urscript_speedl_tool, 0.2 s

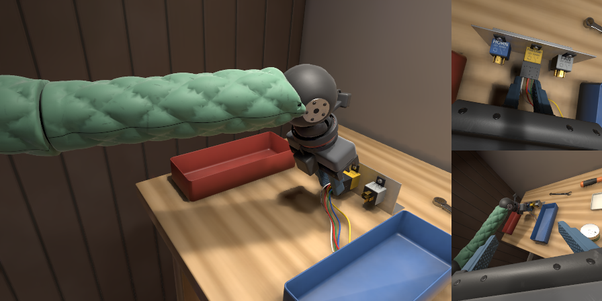R 146 47 14, 17 39 91, 83 43 -34, 110. L 194 334 489, 39 89 24, 52 0 -85, 21. Camera 373, 0 48 88, 100 0 0

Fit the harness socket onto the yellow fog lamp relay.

speedl(in_tool([0.000, 0.004, 0.004, 0.00, 0.00, 0.00]), a=5) # right
rq_move(0) # right
speedl(in_tool([-0.051, 0.000, -0.011, 0.00, 0.00, 0.00]), a=5) # left
rq_move(206) # left
